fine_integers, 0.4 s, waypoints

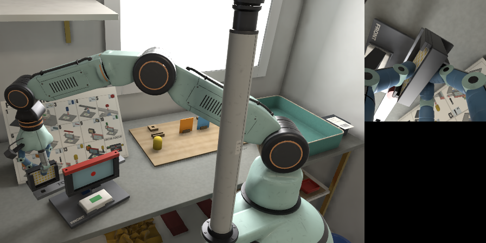R 355 567 177, 4 -2 -100, 96 28 4, 11, tips 0 -21 146, 7 7 143, -7 7 143. Base. Camera -469 579 772, 75 -45 -48, -47 -88 8
35454,56673,17678,18626,24698,122,1123,0,-2096,14613,726,680,14262,-730,675,14262,0,0,0

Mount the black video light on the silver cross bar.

35291,57243,16678,18628,24756,234,0,0,695,12929,414,-1109,13558,-418,-1113,13559,0,-1,0
